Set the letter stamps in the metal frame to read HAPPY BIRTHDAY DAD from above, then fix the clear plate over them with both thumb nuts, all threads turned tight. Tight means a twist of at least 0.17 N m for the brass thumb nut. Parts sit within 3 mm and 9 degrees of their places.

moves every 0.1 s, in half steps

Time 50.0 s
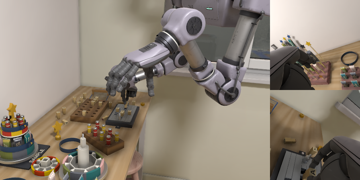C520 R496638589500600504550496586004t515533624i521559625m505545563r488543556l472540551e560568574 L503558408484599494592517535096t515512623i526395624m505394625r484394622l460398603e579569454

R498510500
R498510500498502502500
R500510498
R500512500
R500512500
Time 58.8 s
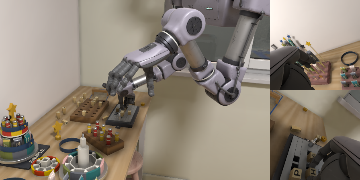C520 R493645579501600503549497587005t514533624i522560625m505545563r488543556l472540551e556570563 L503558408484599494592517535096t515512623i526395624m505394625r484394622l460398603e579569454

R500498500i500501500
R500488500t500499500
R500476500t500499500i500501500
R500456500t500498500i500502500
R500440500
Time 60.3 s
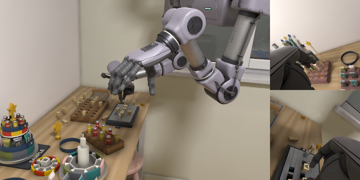C520 R490631581501600503547497588010t515529624i522564626m505544574r489540566l473538559e558569569 L504558411484599494591517538096t515512623i526395624m505394625r484394622l460398603e579569458

B497454532
B497446537
B497440542
B497439543
B497443541
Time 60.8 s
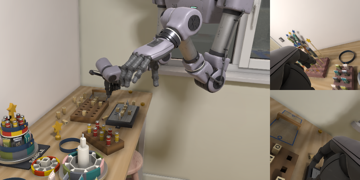C520 R470631596500600504533497594010t515529624i522564626m505544574r489540566l473538559e539569592 L509558430485599492584517551096t515512623i526395624m505394625r484394622l460398603e577569486

B497450535
B497460528
B498471520
B499486510
hold
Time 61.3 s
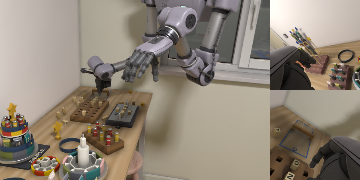C520 R458631602500600503526497597010t515529624i522564626m505544574r489540566l473538559e525569607 L510558440486599490580517557096t515512623i526395624m505394625r484394622l460398603e573569504

hold
R500500500
hold
hold
R494500505500496500500
R487500515500492500500
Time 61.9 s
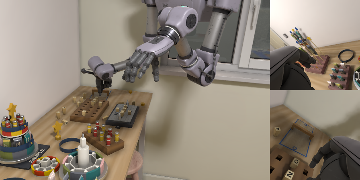C520 R458631602500600503525497597010t515529624i522564626m505544574r489540566l473538559e526569607 L510558440486599490580517557096t515512623i526395624m505394625r484394622l460398603e573569503

R467500538500480500500
R448500559500468500500
R432498578502458501500
R426500586502452501500
R422506589501450502500
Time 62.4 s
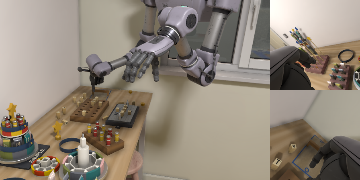C520 R443631619499600504493496600010t515529624i522564626m505544574r489540566l473538559e519566623 L510558440486599490580517557096t515512623i526395624m505394625r484394622l460398603e573569503

R426514586501450502500
R442528568500456500500
R457540552500464500500
R475536528499478502500
R490524512499490502500
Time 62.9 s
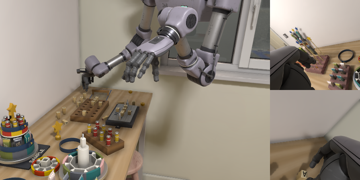C520 R429639636498600504459496591010t515529624i522564626m505544574r489540566l473538559e513560634 L510558440486599490580517557096t515512623i526395624m505394625r484394622l460398603e573569503

hold
hold
R501502498
hold
R500500500
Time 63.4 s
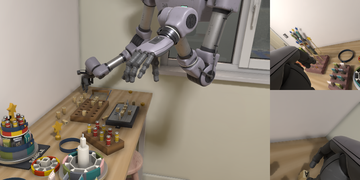C520 R429640636497600503458496591010t515529624i522564626m505544574r489540566l473538559e513561634 L510558440486599490580517557096t515512623i526395624m505394625r484394622l460398603e573569504

R504496499
R513492498
R531482495
R549472492
R557468490
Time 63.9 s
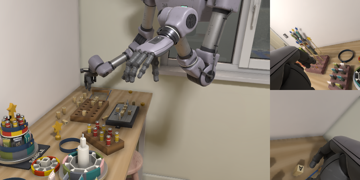C520 R435636635497600503458496591010t515529624i522564626m505544574r489540566l473538559e519559638 L510558440486599490580517557096t515512623i526395624m505394625r484394622l460398603e573569504

R553472491
R535480494500500500500
R518490497
R507494498
hold
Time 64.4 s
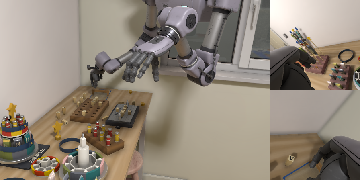C520 R444631633497600504458495591010t515529624i522564626m505544574r489540566l473538559e526557642 L510558440486599490580517557096t515512623i526395624m505394625r484394622l460398603e573569504

hold
hold
R496500501
R491500501
R476500503
R463502505
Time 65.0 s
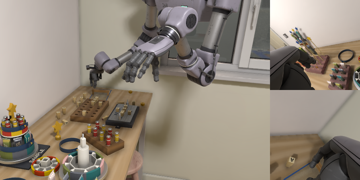C520 R441631634497600503458496591010t515529624i522564626m505544574r489540566l473538559e524557642 L511558440486599490580517557096t515512623i526395624m505394625r484394622l460398603e573569504

R453506509
R451514510500498500500
R458528508
R470540503
R483536501
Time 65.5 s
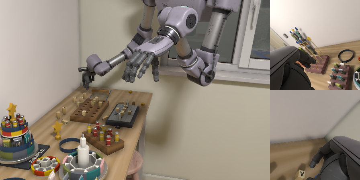C520 R430637636497600503457496590010t515529624i522564626m505544574r489540566l473538559e515560636 L510558440486599490580517557096t515512623i526395624m505394625r484394622l460398603e573569504

R494520500
R499508502
R500504500
hold
hold
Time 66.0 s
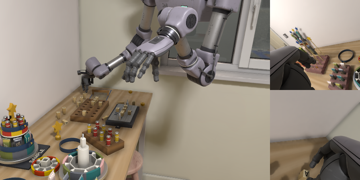C520 R429640636497600503457496590010t515529624i522564626m505544574r489540566l473538559e514561634 L510558440486599490580517557096t515512623i526395624m505394625r484394622l460398603e573569504

R506496500
R515492498
R533482495
R547472491
R555468490
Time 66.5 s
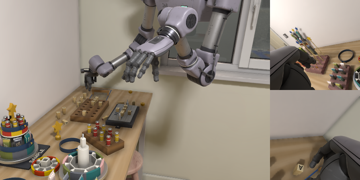C520 R435636635497600503457495590010t515529624i522564626m505544574r489540566l473538559e519559638 L510558440486599490580517557096t515512623i526395624m505394625r484394622l460398603e573569504

R553470491
R537480495500500500500
R520490498
R507496498
hold
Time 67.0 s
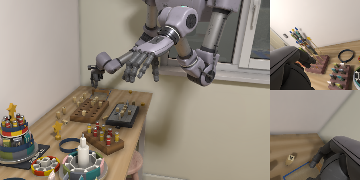C520 R444632633496600504457495590010t515529624i522564626m505544574r489540566l473538559e527557642 L510558440486599490580517557096t515512623i526395624m505394625r484394622l460398603e573569504

hold
R496500501
R491500501
R476500503
R463500505
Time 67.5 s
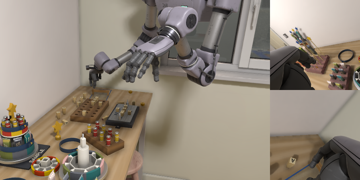C520 R440632634496600503457495590010t515529624i522564626m505544574r489540566l473538559e525557642 L510558440486599490580517557096t515512623i526395624m505394625r484394622l460398603e573569504

R451506508
R449514509
R456528507
R469540505
R485534502
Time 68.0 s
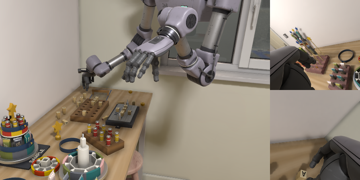C520 R429638635497600503457496590010t515529624i522564626m505544574r489540566l473538559e515560636 L510558440486599490580517557096t515512623i526395624m505394625r484394622l460398603e573569504

R494520500
hold
R500502500
hold
hold
R495508503500498500500t500497500i500502500
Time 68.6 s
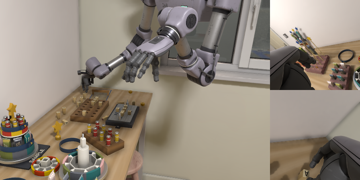C520 R429640636496600503457495590010t515529624i522564626m505544574r489540566l473538559e514561634 L510558440486599490580517557096t515512623i526395624m505394625r484394622l460398603e573569504

R490516505
R493520504500498500500t500498500
R498520501
R500516500
R500510500
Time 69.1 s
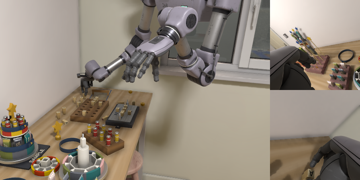C520 R428645636497600503456495590013t515527624i522566626m505544574r489540566l473538559e512562631 L510558440486599490580517557096t515512623i526395624m505394625r484394622l460398603e573569504

R500504500
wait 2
R500502500t500503500i500497500
R500504500t500505500i500495500
hold
R500502500t500504500i500495500
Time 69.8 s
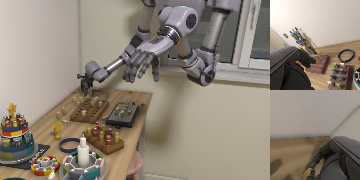C520 R428646636497600504456495590008t515531624i522562626m505544574r489540566l473538559e512562630 L510558440486599490580517557096t515512623i526395624m505394625r484394622l460398603e573569504

Rt500504500i500495500
R500498500t500499500i500495500
R500492500t501504499i500496498m500500499
R500484500t501510497i499491496m500500497r500500498l500500498
R500464500t502516495i499488495r500500497
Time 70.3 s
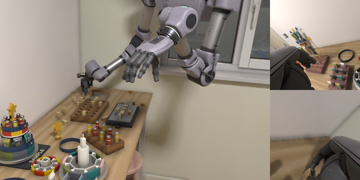C520 R428644636496600503456495590005t515531624i521559625m505544573r489540565l473538559e512562631 L510558440486599490580517557096t515512623i526395624m505394625r484394622l460398603e573569504

R500444500500498500500m500500497l500500497
R503432497500488500500m500500497r500500497
R511434491500474500500i499487495m500500497r500500497l500500498
R528454477500454500500m500500497l500500498
R545474463500432500500m500500497r500500497l500500498
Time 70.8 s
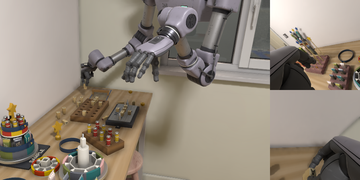C520 R430629634495600503439495579003t514533624i521559625m505544568r489540560l473538555e519554645 L510558440486599490580517557096t515512623i526395624m505394625r484394622l460398603e573569503

R558490453501422498500
R567498445501414498500m500500497r500501497l500501498
R568502443498412499500
R570502442496412499500m500500497l500501498
R569502444498412499500m500501498r500501499l500501498
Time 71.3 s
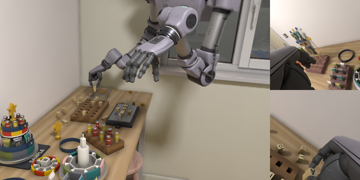C520 R448627619495600500401495512003t514533624i521559625m505544564r488541557l473539553e536544656 L510558440486599490580517557096t515512623i526395624m505394625r484394622l460398603e573569503

R565502445498414499500
R562502448498420499500
R556500452498428499500t504513496r500501499l500501499
R553502456499432498500
R551502457499432498500
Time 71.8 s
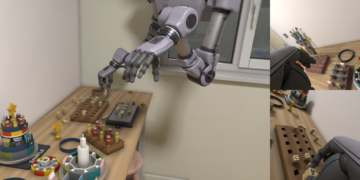C520 R464627606497600498417496444004t515533624i521559625m505545563r488542556l472540551e543538660 L511558440486599490580517557096t515512623i526395624m505394625r484394622l460398603e573569504

R551502457499432498500
R556502452499426498500
R560502447499420498500
R564500442498416499500
R566500441499412498500
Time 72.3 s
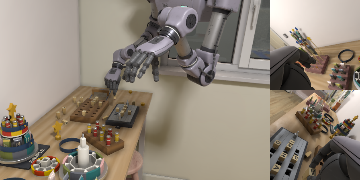C520 R480628592499600497473497404004t515533624i521559625m505545563r488543556l472540551e538538661 L510558440486599490580517557096t515512623i526395624m505394625r484394622l460398603e573569504

R569500439499412498500
R566500441499412498500
R563500444499410498500
R558502449501410496500
R541508460501416496500
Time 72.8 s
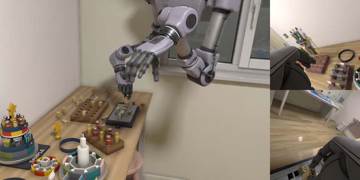C520 R497628578502600498553497415004t515533624i521559625m505545563r488543556l472540551e543554641 L510558440486599490580517557096t515512623i526395624m505394625r484394622l460398603e573569504

R525518474501420498500
R510532488501438498500
R504548495503460497500
R501544498502480499500
R499528498
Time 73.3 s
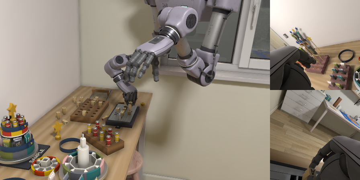C520 R501636574504600499586496450004t515533624i521559625m505545563r488543556l472540551e543564619 L510558440486599490580517557096t515512623i526395624m505394625r484394622l460398603e573569504

R500514500
hold
hold
R500500500
R500504500
R500508500501498498500
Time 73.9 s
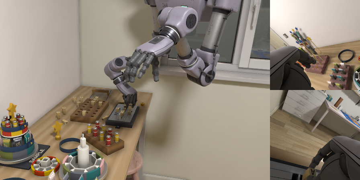C520 R501639574504600499586497450004t515533624i521559625m505545563r488543556l472540551e543564618 L510558440486599490580517557096t515512623i526395624m505394625r484394622l460398603e573569504

R500510500
R500510500
R501510502
R500512500
R500512500
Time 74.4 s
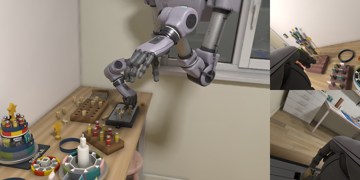C520 R501642575505600500587496451004t515533624i521559625m505545563r488543556l472540551e542565617 L510558440486599490580517557096t515512623i526395624m505394625r484394622l460398603e573569504

R498510499
R500510500
R500512500
R500508500
hold
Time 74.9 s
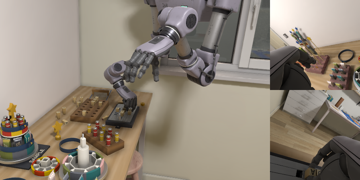C520 R501644574504600500587496451004t515533624i521559625m505545563r488543556l472540551e541565616 L510558440486599490580517557096t515512623i526395624m505394625r484394622l460398603e573569504

hold
R500502500t502508498i499491497
Rt501502499i500498499
Rt500499500i500501500
R500500500
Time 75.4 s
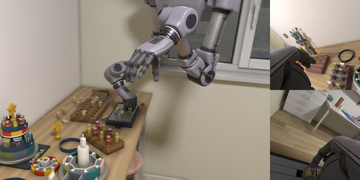C520 R501645574504600500587496451006t515532624i522560625m505545563r488543556l472540551e541565616 L510558440486599490580517557096t515512623i526395624m505394625r484394622l460398603e573569504

R500492500t500499500i500501500
R500482500t500499500i500501500
R499464502t500498500i500502500
R496450501500506500500
R480454498500520500500i500502500m500499502r500499502l500499502
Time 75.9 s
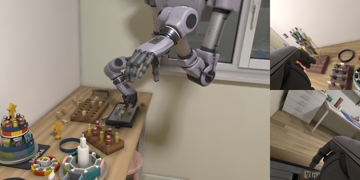C520 R501637574504600500586496449009t515530624i522562626m505545563r488543556l472540551e542564619 L510558440486599490580517557096t515512623i526395624m505394625r484394622l460398603e573569504

R458466493498536499500m500499506r500499505l500499504
R422480489498556499500i500501500m500498507r500497506l500499505
R395494487500570500500m500499507r500498506l500499505
R379500484500578500500m500500505r500499505l500499504
R376500483498580501500m500501504r500500504l500499504
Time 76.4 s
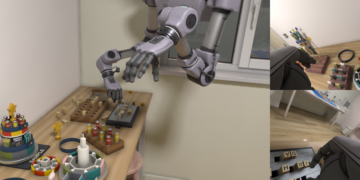C520 R479632571504600498548496412009t515529624i522564626m505543572r489540563l473538557e528562633 L510558440486599490580517557096t515512623i526395624m505394625r484394622l460398603e573569504

R371500484498582501500
R371500484499582502500
R372500482499582502500
R371502484499582504500
R369502483501582504500
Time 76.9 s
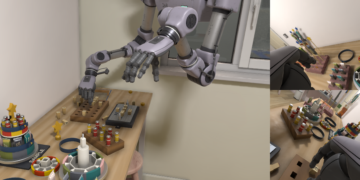C520 R444632567501600495474496404010t515529624i522564626m505544574r489540566l473538559e516563630 L510558440486599490580517557096t515512623i526395624m505394625r484394622l460398603e573569504

R372502482501580502500
R372506482501582502500
R381514485501578504500
R402526485501570504500
R431536487501556502500
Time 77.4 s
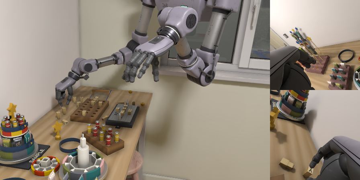C520 R412635563498600496417496444010t515529624i522564626m505544574r489540566l473538559e505567609 L510558440486599490580517557096t515512623i526395624m505394625r484394622l460398603e573569504

R461532492501536502500
R487520496501516502500
R498510499
hold
hold
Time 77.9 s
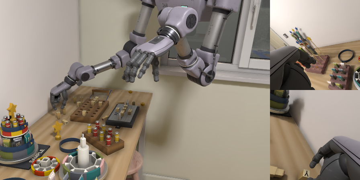C520 R407640562496600496409495459010t515529624i522564626m505544574r489540566l473538559e502567602 L510558440486599490580517557096t515512623i526395624m505394625r484394622l460398603e573569504

hold
R497510497t500497500i500502500
R492518491
R492522491i500502500
R497520497
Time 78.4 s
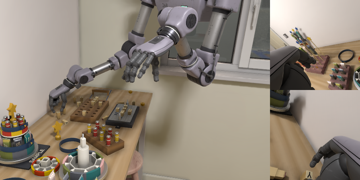C520 R406644560497600496409495459014t514527624i522566626m505544574r489540566l473538559e500567599 L510558440486599490580517557096t515512623i526395624m505394625r484394622l460398603e573569504

R500516500
R500508500
hold
hold
R500502500t501500501i500498500
R500504500t501504501i500495500
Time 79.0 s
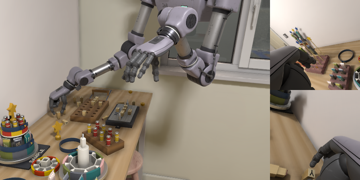C520 R406646560496600497409495459013t515527624i522565626m505544574r489540566l473538559e499567598 L510558440486599490580517557096t515512623i526395624m505394625r484394622l460398603e573569504

R500504500
Rt500506500i500495500
Rt500506500i500495500
R500498500t500506500i500495500
R500492500t500504499i499496499
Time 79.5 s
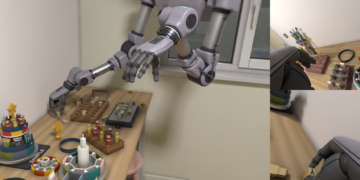C520 R406646560496600496409495459005t515532625i522560626m505544574r489540566l473538559e499567598 L510558440486599490580517557096t515512623i526395624m505394625r484394622l460398603e573569504

R500484500t501509497i499491496m500500498r500500498l500500498
R500464500t502514495i499486494m500500497r500500497
R500444500t502515495m500500497l500500497
R507432504500492500500t503516495i499486495m500500497r500500497
R519434508500480500500t503515495m500500497r500500497l500500498
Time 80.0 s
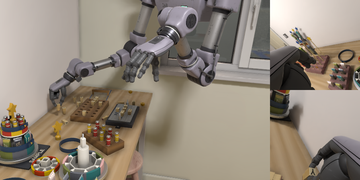C520 R407633561496600496411495455003t514533624i521559625m505544570r489540562l473538556e503567603 L510558440486599490580517557096t515512623i526395624m505394625r484394622l460398603e573569503

R549454519501462498500m500500497l500500498
R577474528501446498500i499485494m500500497r500500497l500500498
R600490537501436498500
R613498541500432500500m500500497r500501497l500501498
R619500543498430499500
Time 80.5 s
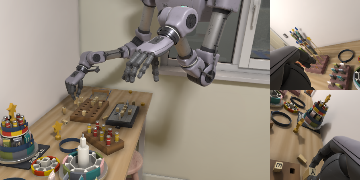C520 R431627569498600496446496416003t514534624i521559625m505544566r488540558l473538554e512564627 L510558440486599490580517557096t515512623i526395624m505394625r484394622l460398603e573569503

R621502543499428498500m500500497l500501498
R620502545499428498500r500501499l500501498
R620502545501428496500
R618502545501430496500t504514495m500501499r500501499l500501499
R616502544499432498500
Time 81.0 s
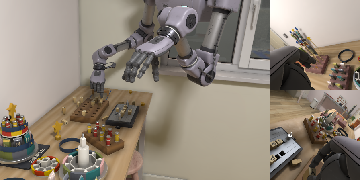C520 R464627581501600497510497401004t514533624i521559625m505545563r488542556l472540551e518551649 L510558440486599490580517557096t515512623i526395624m505394625r484394622l460398603e573569503

R622502546499430498500
R616502544501430498500
R609502540501428498500
R592502534501432498500
R564510524501436498500
